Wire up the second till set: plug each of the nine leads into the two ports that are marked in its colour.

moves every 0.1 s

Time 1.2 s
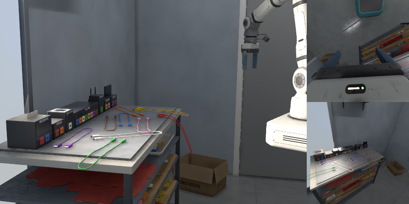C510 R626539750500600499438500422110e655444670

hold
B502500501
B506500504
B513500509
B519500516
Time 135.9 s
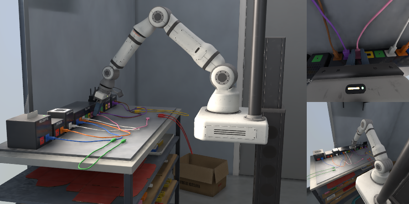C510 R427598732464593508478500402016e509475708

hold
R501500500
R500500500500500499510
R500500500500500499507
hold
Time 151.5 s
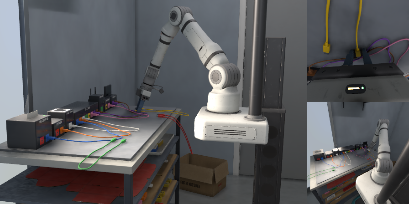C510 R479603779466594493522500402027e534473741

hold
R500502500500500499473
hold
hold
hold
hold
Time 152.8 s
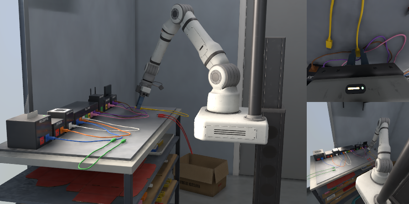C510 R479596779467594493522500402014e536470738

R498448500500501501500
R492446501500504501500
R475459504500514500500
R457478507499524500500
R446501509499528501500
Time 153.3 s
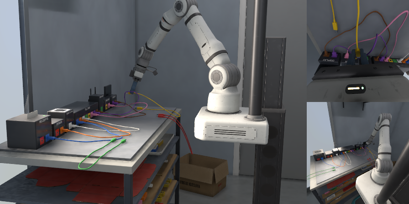C510 R467577781466594500500500400014e539462729

R446516509500525501500
R455531508500517501500
R464541507500510501500
R476542505
R484534504
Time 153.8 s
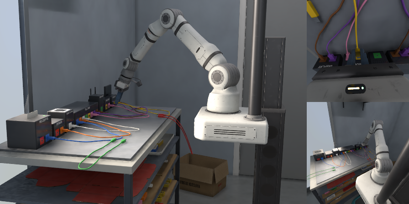C510 R448593784466594508478500402014e523476734

R491521502
R495512501
R498506500
R499503500
hold
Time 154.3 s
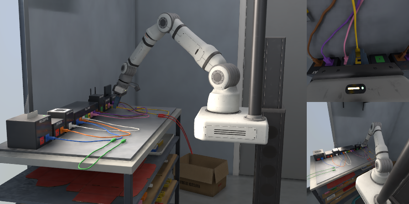C510 R446598785466594508478500402014e519481736

hold
hold
R496500500
R492500501
R489500502
R489500502
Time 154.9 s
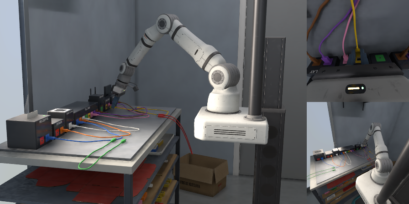C510 R443598785466594508478500402014e518482736

R489499502
R489499502
R489500503501500501500
R488500503501500502500
R488500503501500503500
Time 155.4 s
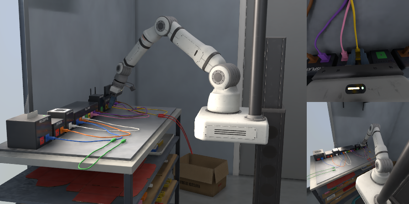C510 R439598786466594508478500402014e516485736

R486500503
R486500503501500503500
hold
hold
R493500501
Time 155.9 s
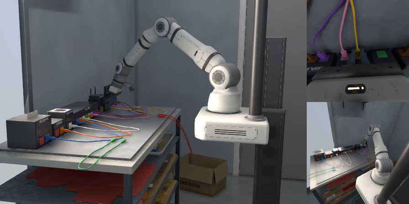C510 R438598786466594507478500402014e515486737

R496500501501500502500
R499500500501500501500
R501500500
R502500500500500500500
R503500499
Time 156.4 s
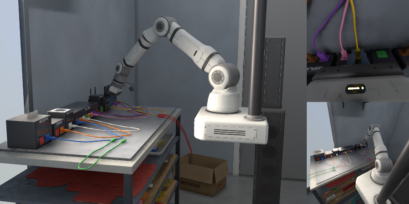C510 R438598786465593508478500402014e516485736

hold
hold
R502500500
R500500500500500499510
R500500500500500499507
hold
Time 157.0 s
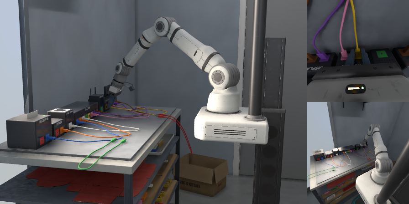C510 R438598786466594508478500402024e516486736

hold
hold
hold
hold
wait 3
R501494500
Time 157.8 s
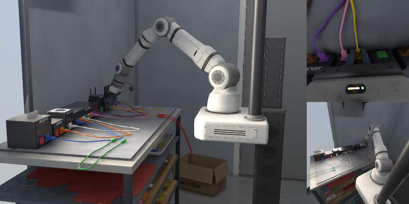C510 R438598786466594508478500402021e516486736

R502487499
R504474499
R506463499
R512455501
R520455504500500500506
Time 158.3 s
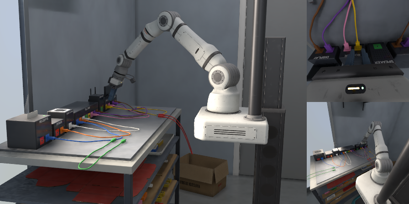C510 R441585786466594508478500402021e521477733

R533469511500501500500
R545485518
R552497521500501499500
R553499521500501499500
R552502520500502499500
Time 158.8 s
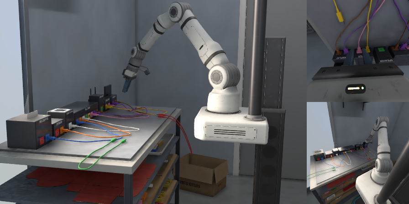C510 R462576794466594508477500403027e534467734

R550506520
R542520517
R531532513
R516536507500501499500
R506529502
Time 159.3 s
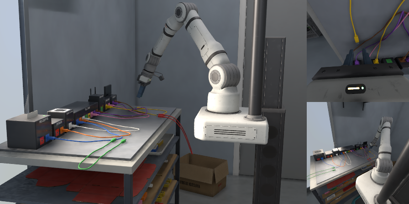C510 R481587801467594509475500403027e540469740

R501519500
R500511500
R499505500
hold
R500501499
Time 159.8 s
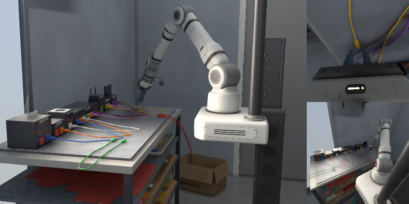C510 R481593801467594509475500403027e539472743

hold
hold
hold
R501505501500497500500
R501511502500493500500
R501519502500491500500
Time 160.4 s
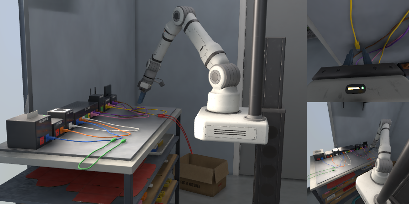C510 R481595801467594508479500402027e538473744

R501523501500492500500
R501521500500495500500
R500514500
R500507500
hold
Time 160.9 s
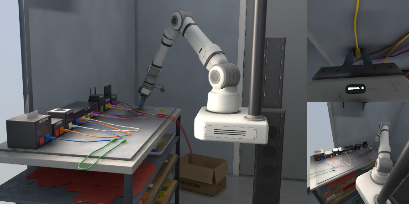C510 R481603802466594505486500401027e536478748

hold
hold
R500502500500500500473
hold
hold
hold
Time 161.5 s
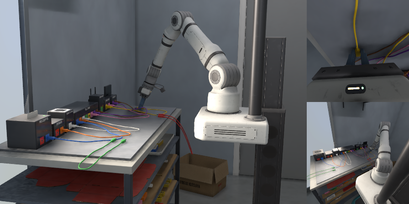C510 R481603801466594505486500401015e536478748

hold
hold
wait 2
R500496502
R500487502
R500470501
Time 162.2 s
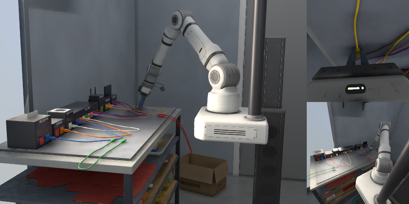C510 R481600802466594505486500401014e537477747

R500456499
R498446498
R492444496
R476453491500501500500
R460467484500502500500
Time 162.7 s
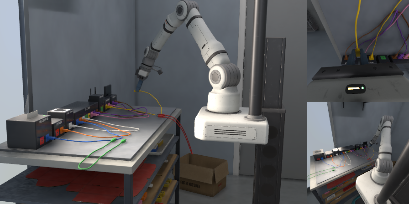C510 R475575800466594506485501401014e541466737

R450480477499503500500
R450487470
R459493459500502501500
R469497450
R480501443500502501500
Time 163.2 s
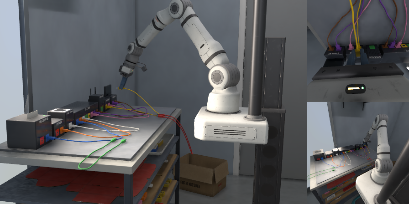C510 R454571781466594507482501402014e533464727

R486504441
R488506440
R488505440
R489505440500501500500
R489505440
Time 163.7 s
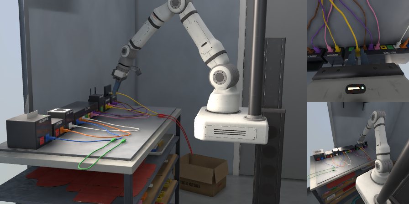C510 R448573751466594508480501402014e531459713

R488506440499501500500
R487506441499501501500
R486511443
R484518448
R479533465
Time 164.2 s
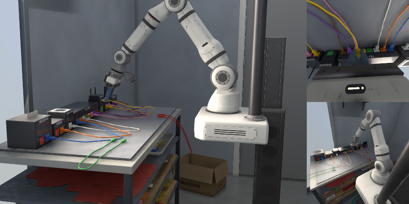C510 R441580723465593508479501402014e527459701

R476543483
R478544497
R482535501500501500500
R489522502
R494513502
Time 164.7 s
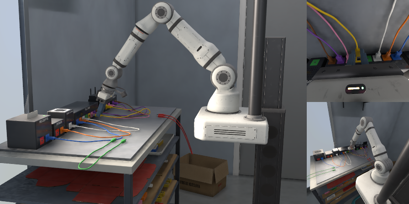C510 R432597721466594508478500402014e512471702

R497506502
hold
R500501500
hold
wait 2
R496499501
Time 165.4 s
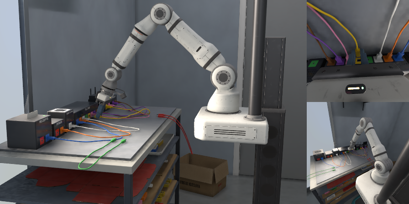C510 R432598721466594508478500402014e510472702

R492499502
R489500502
R489500502
R489499502
R490499502
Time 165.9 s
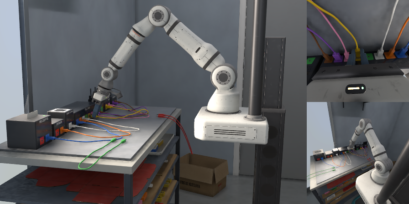C510 R427598723466594508478501403014e508474703

R490500502500500501500
R488501503500500503500
R488501503
R488500503501500503500
R490500502
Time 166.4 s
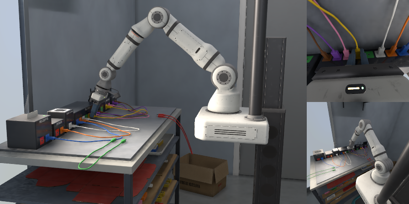C510 R424598723465593508478500403014e507476703

hold
hold
R493500501500499502500
R497500501
R499500500500500501500
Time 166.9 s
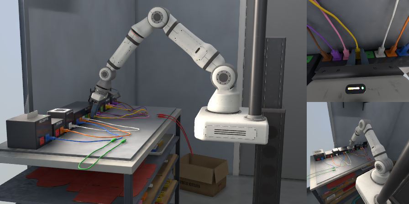C510 R424598723465593508478500402014e507476703

R501500500
R502500500500500500500
R503500499
R503500499500500499500
hold
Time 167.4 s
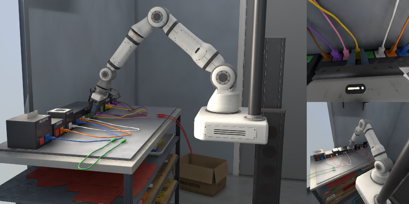C510 R424598723465593508478500402014e507476703

hold
R502500500
R500500500500500499510
R500500500500500499507
hold
hold
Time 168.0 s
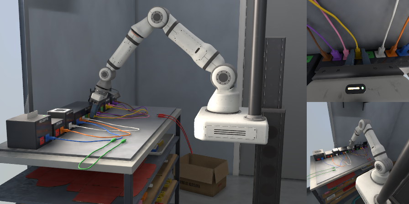C510 R424598723466594508478501402021e507476703

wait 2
R501494500
R502486499
R504472499
R506461497
R509455491500504500500
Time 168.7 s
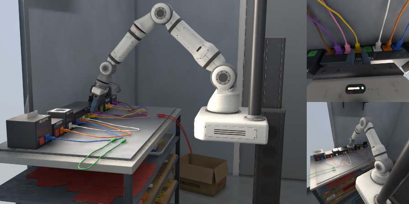C510 R425589723466594508478501402021e512470701

R513457480500509500503
R516473465500517500500
R518491452499523500500
R519503446499526500500
R519505445499527500500
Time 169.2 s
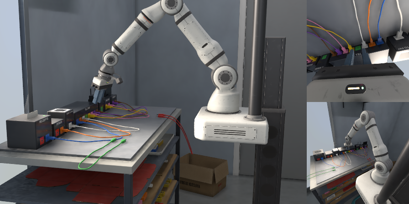C510 R433578705469593518451500413024e521461689

R519505445499528499500
R519505445499528499500
R519505445499528500500
R520505445499527500500
R520504445499527500500
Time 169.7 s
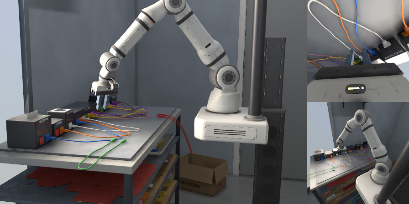C510 R443580677481594529416500445024e521461673

R519505445499527500500
R519505445499528500500
R520504445499528499500
R520504445499527499500
R519505445499527500500
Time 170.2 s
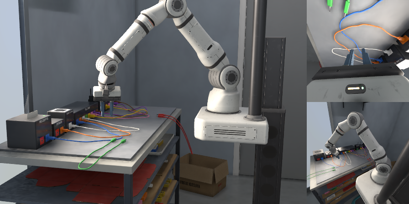C510 R452582650497594535401500489024e519466658

R519507446499527500500
R518510449499525500500
R514517462500518500500
R508522477500511500500
R503520490
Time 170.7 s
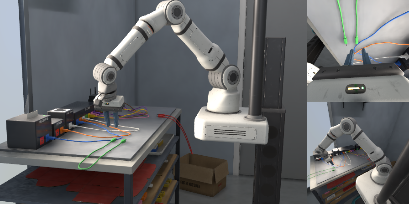C510 R460589628509594534403500525024e516475646

R501513497499502500500
R501506500
R500504501
hold
hold
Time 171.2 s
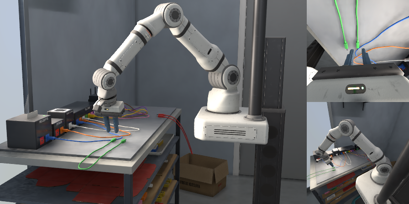C510 R460593628509594533404500527024e515477645

hold
R500504498500502500500
R499509495500505499500
R498517494500505499500
R498520496500504500500
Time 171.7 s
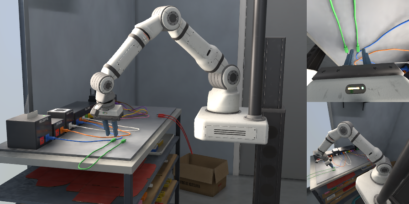C510 R459597626512594533405501532024e513480643

R500519498
R500514499
R501508502
R502503506
R502501507
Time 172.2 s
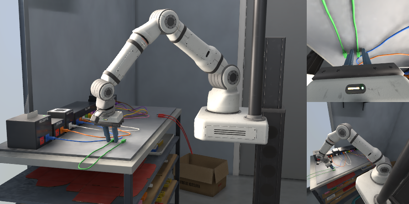C510 R460602627512594532406500533024e511483642

R502502505
hold
R500501502
R500501502500500500476
hold
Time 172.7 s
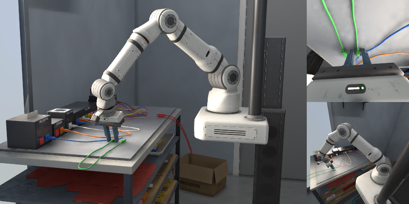C510 R460603628512594532406500533019e511482643

hold
hold
hold
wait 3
R500495500
R500487500
